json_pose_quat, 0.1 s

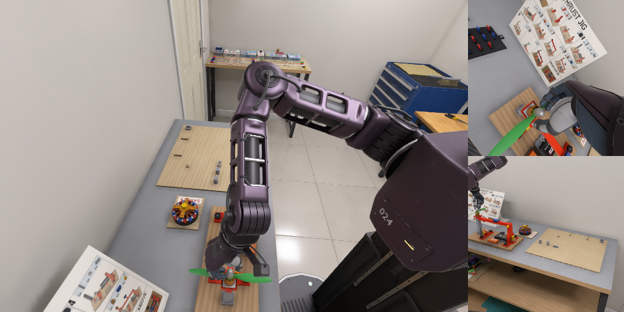R 451 -39 1085, -34 1 -94, 94 -3 -34, 24, tips 12 21 105, 20 57 106, 5 57 105, -8 33 55, -18 33 50. Base. Camera 501 153 1614, -17 -73 -66, -98 19 4
{"arm": {"position": [0.451, -0.039, 1.085], "rotation": [0.125, -0.707, -0.685, 0.122], "gripper": 0.024, "thumb": [0.012, 0.021, 0.105], "index": [0.020, 0.057, 0.106], "middle": [0.005, 0.057, 0.105], "ring": [-0.008, 0.033, 0.055], "little": [-0.018, 0.033, 0.050]}, "base": [0.000, 0.000, 0.000]}

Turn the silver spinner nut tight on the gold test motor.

{"arm": {"position": [0.451, -0.037, 1.085], "rotation": [0.093, -0.520, -0.836, 0.149], "thumb": [0.013, 0.020, 0.105], "little": [-0.018, 0.032, 0.050]}}
